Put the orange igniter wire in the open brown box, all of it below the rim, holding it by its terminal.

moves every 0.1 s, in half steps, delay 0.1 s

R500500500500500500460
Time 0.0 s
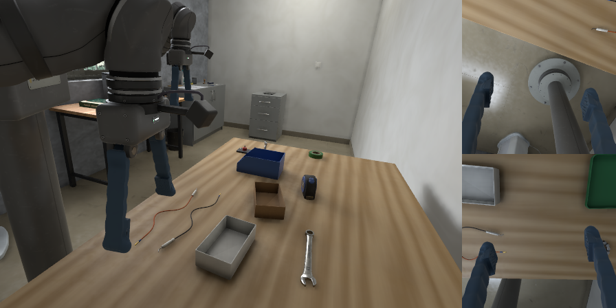C520 R473557329500600500482500402124e401512292 L459538470500600500482500402124e419489541

R496502508500502500460
R491508518500502500460
R482518541502504499500
R472528565502506499460
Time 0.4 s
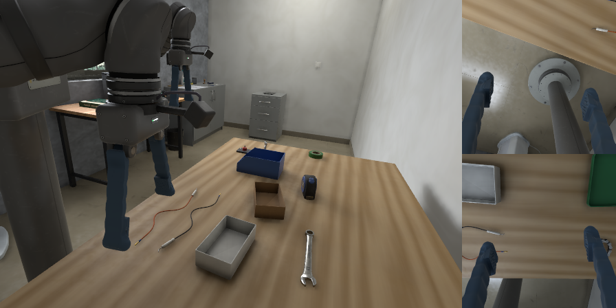C520 R472558332500600500481500402103e401512292 L460538470500600500482500402124e419489541

R463540587502508499460
R454552601503508501460
R454562605503508501460e514544517
R455570602503508501460e515554522
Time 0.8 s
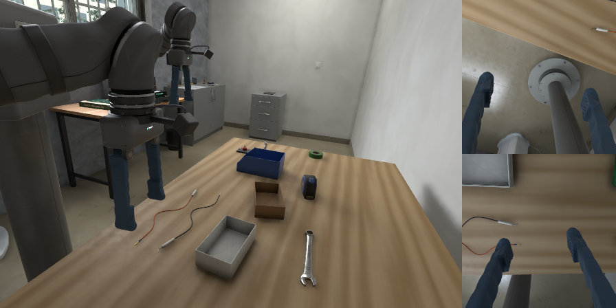C520 R465565345501600500477501403068e401514293 L460538470500600500482500402124e419489541

R459580595502508499477e515562527
R461592584502508499500e508566527
R471592566504506499500e500564525
R479588547504506501500e492558521
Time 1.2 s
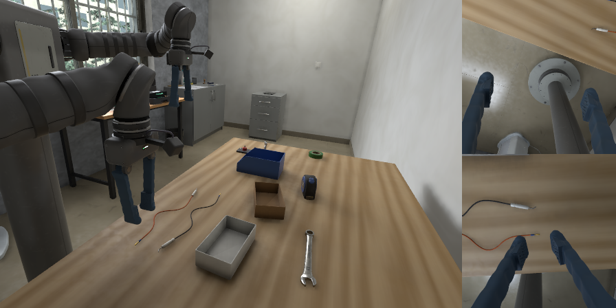C520 R458579361501600501472501404032e404524297 L460538470500600500482500402124e419489541

R490570526504506499500
R495550512502506499500
R499530504
R500514500
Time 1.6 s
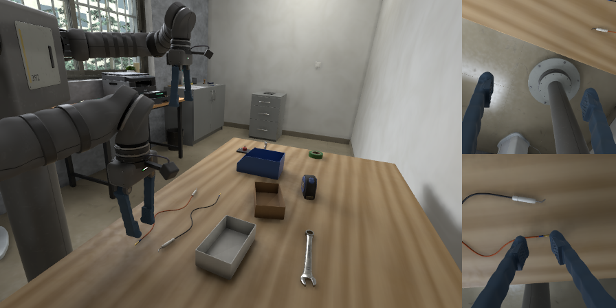C520 R456591366501600503469503405032e403533300 L460538470500600500482500402124e419489541

hold
hold
R498500501
R498504507500502500500
R496510514500504500500
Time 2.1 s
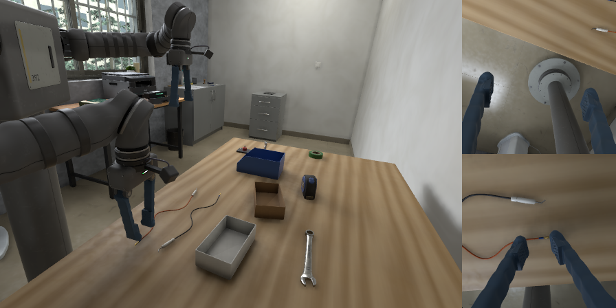C520 R456592366501600503468503405032e402534300 L460538470500600500482500402124e419489541

R497520516500506500500
R497526511500506500500
R497528505
R500524500
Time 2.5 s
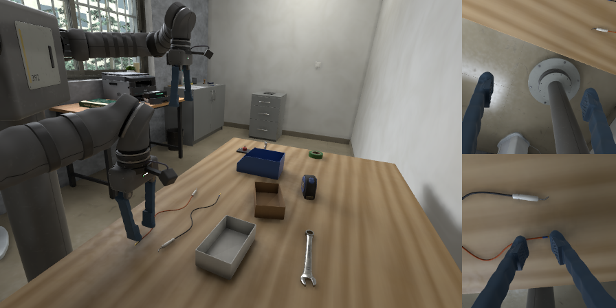C520 R455596368501600503465503406032e403537302 L460538470500600500482500402124e419489541

R500518500
R500514500
R499510498
R498510494
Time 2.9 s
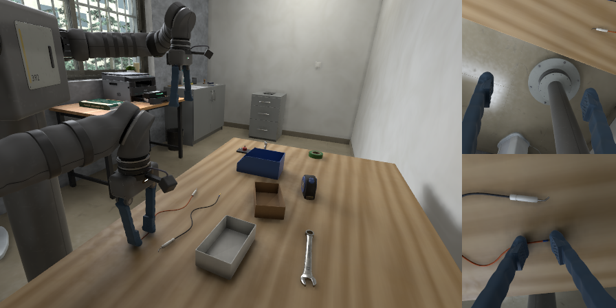C520 R456598368501600503465503406032e402537302 L459538470500600500482500402124e419489541

R498510492
R495510491
R494510489
R494510487
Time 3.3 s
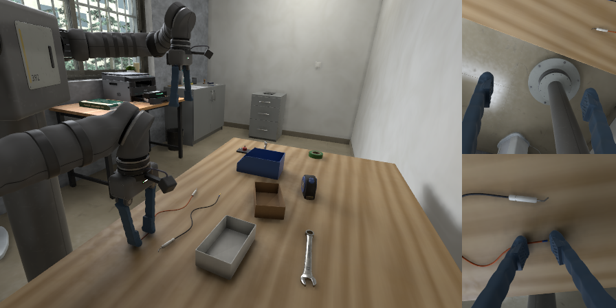C520 R455598368501600503465503406030e402537301 L459538470500600500482500402124e419489542

R494510487
R494510489
hold
hold
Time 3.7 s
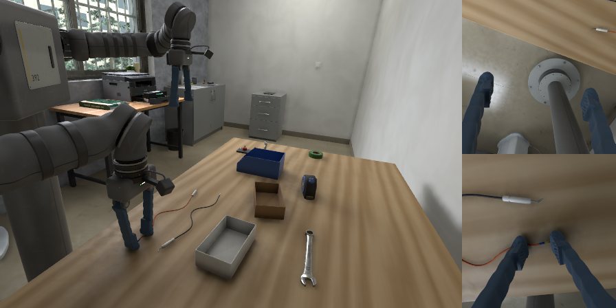C520 R455599366501600503465503406032e400536300 L460538470500600500482500402124e419489541

R499506496
hold
hold
hold
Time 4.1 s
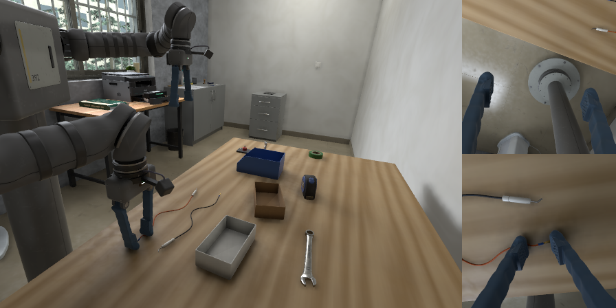C520 R455599366501600503465504406032e400536300 L459538470500600500482500402124e419489541

hold
R499500496500500500504
R499492496500498500500
R499484496498490501500e502498499
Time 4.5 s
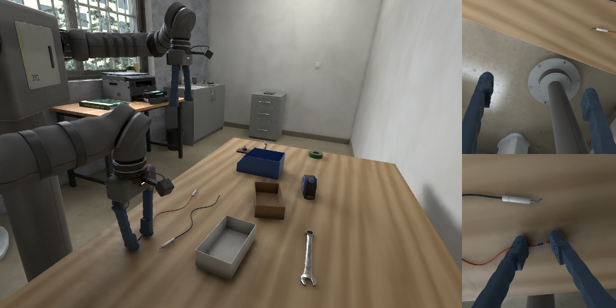C520 R455599366501600503465504406032e400536300 L460538470500600500482500402124e419489541

R499476498498476501500
R499478498498448501500
R499484496498420501482
R499492496497394499500e499508504
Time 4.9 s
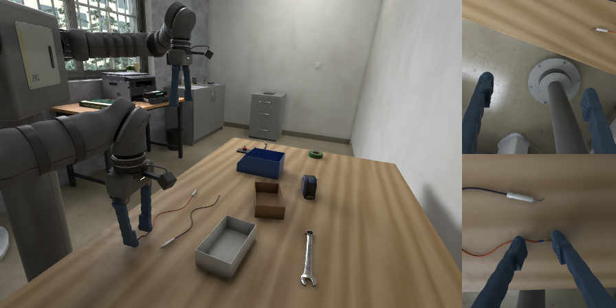C520 R454595366501600503478503403036e400535300 L460538470500600500482500402124e419489541

R499496496497378499500e496516508
R497500497497368499500e494520508
R496504495497368499500e494520508
R498506494497380499500e492520509
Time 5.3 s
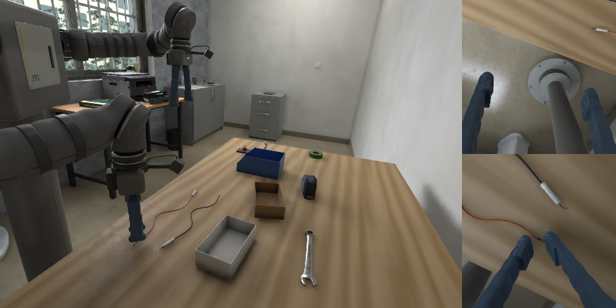C520 R454594365500600502545501411018e400537301 L460538470500600500482500402124e419489542

R499512496497396499500e492522509
R499518498497426499500e492520509
R499522498498454501500e492518507
R499522498e492516507
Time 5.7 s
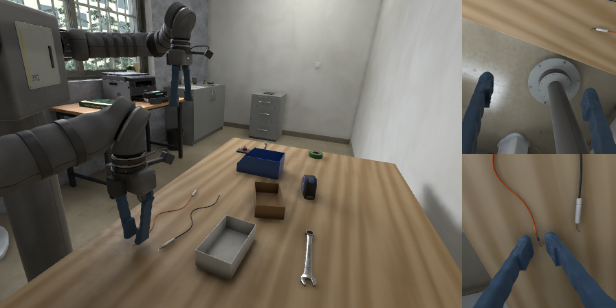C520 R454597364500600500591500460018e398541302 L460538470500600500482500402124e419489542

R500518500500492500482
R500512500
hold
hold
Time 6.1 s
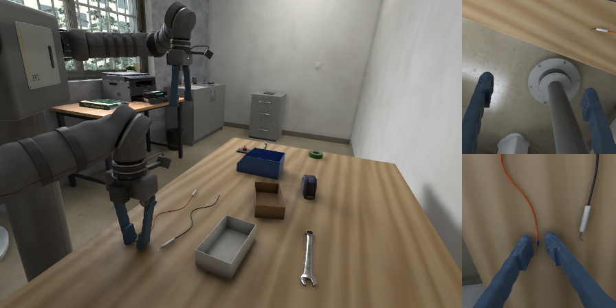C520 R454599364500600500594500465018e398543303 L459538470500600500482500402124e419489541

hold
hold
hold
hold
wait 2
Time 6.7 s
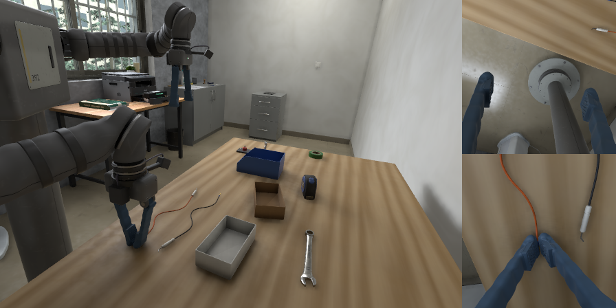C520 R454600364500600500594500465001e397543303 L460538470500600500482500402124e419489541

R501492502
R501480504
R507458515
R511440528499500498500
R521422552501500497500
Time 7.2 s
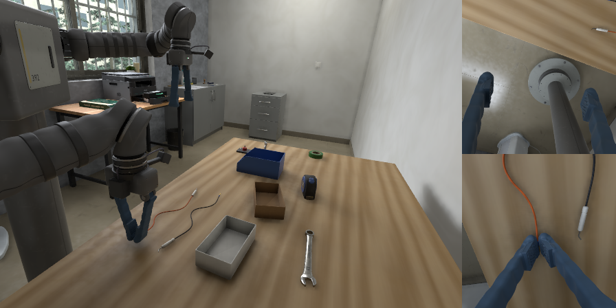C520 R454595365500600500594500465001e399541303 L460538470500600500482500402124e419489541

R527414571501500496500
R534410586503502495500e594480550
R537412595502502493500
R536416600503502491500
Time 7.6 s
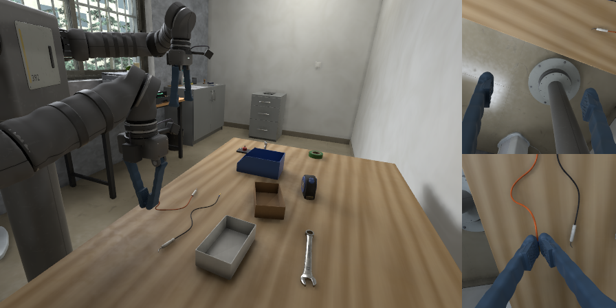C520 R459580378503600500593497464001e412537308 L460538470500600500482500402124e419489541

R537418604503500491500
R537418604503500491500
R538418601503502491500e588452579
R538416599503502491500e581438577
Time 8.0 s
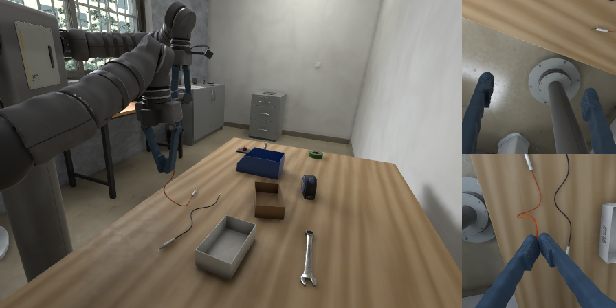C520 R466564398510600502593492464001e433528323 L460538470500600500482500402124e419489541

R535412596503502489500e576424574
R533404590503500489500
R530396583503500489500
R526388567503502491500
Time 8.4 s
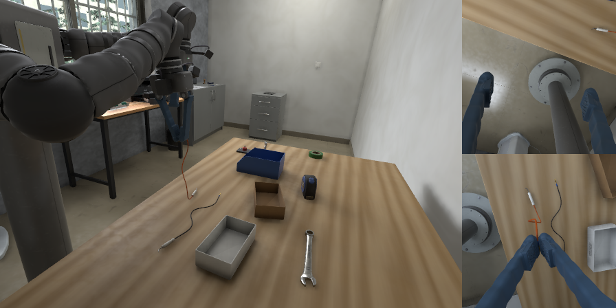C520 R471550413515599502592487463001e443518333 L460538470500600500482500402124e419489541

R521380554505502490500e532390540
R520380536505502490500e519394526
R523384520503500491500e509406516
R530402507503502491500e502418508
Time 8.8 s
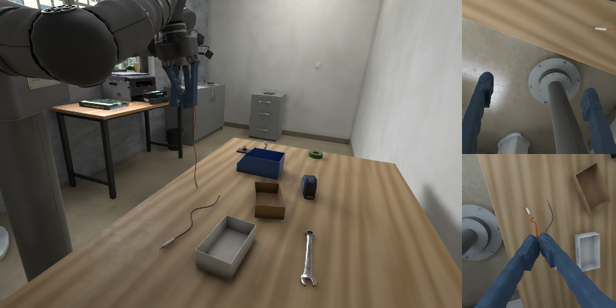C520 R476527422522597504590482461001e450495343 L460538470500600500482500402124e419489541

R540420500503502489500e497436503
R549444495503502489500
R561464493503500489500
R571482492503500489500
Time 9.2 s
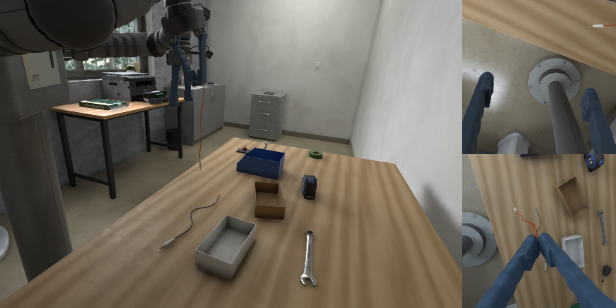C520 R482516422527596506589477460001e449487343 L459538470500600500482500402124e419489541

R581494491503502489500
R593500489503502489500e511542522
R603500488503502489500e512548530
R610502488503502489500
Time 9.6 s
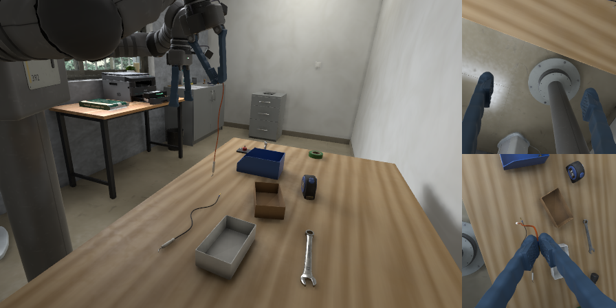C520 R497515420532594507587473459001e451491345 L459538470500600500482500402124e419489541

R610502488502502487500
R603502488502502487500
R595502489502502487500
R583502490502502487500
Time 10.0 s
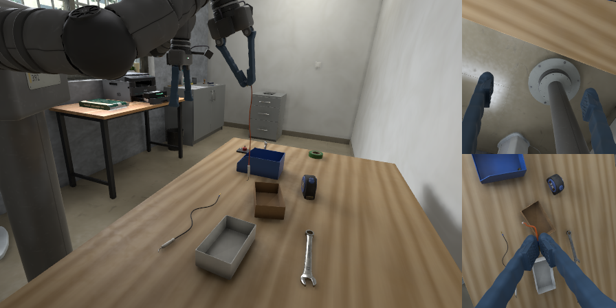C520 R515515419537592508585469458001e453498352 L460538470500600500482500402124e419489541

R573502492503502489500e506526534
R561500493501502489500
R551500494
R541500496500500494500
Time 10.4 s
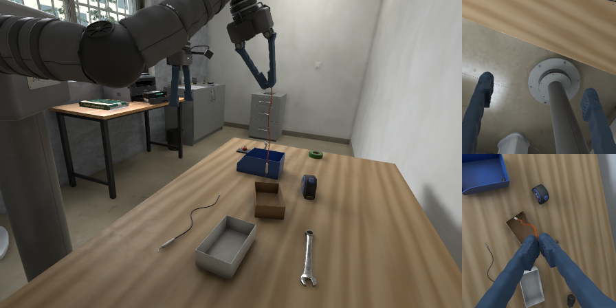C520 R529515417543590509583465457001e454502359 L460538470500600500482500402124e419489541

R529500497
R516500499
hold
R502500499
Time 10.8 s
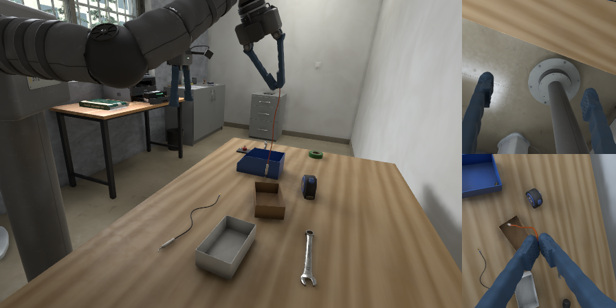C520 R533515417544589509583464457001e454502361 L460538470500600500482500402124e419489541

hold
hold
hold
hold
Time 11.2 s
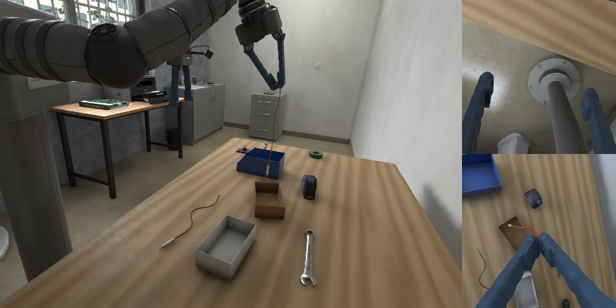C520 R533515417544589509583464457001e454502361 L460538470500600500482500402124e419489541

hold
hold
hold
hold
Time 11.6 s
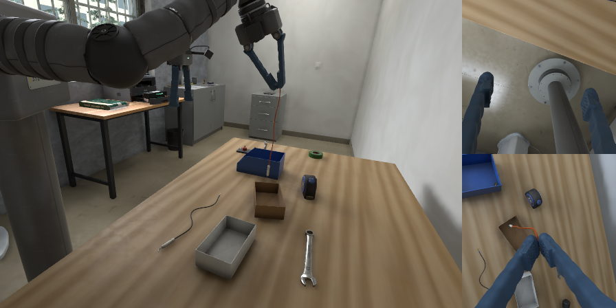C520 R533515417544589509583464457001e454502361 L460538470500600500482500402124e419489541

hold
hold
hold
hold
hold
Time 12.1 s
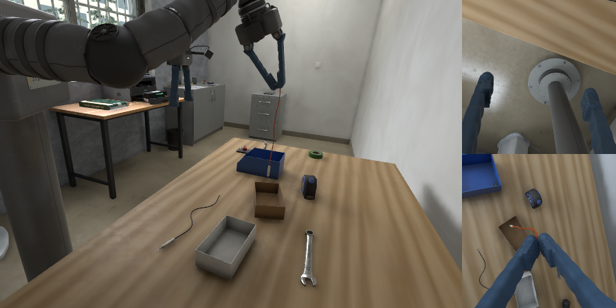C520 R533515417544589509583464457001e454502361 L460538470500600500482500402124e419489541

hold
hold
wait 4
R498520482497494499500
R496540461493486498500
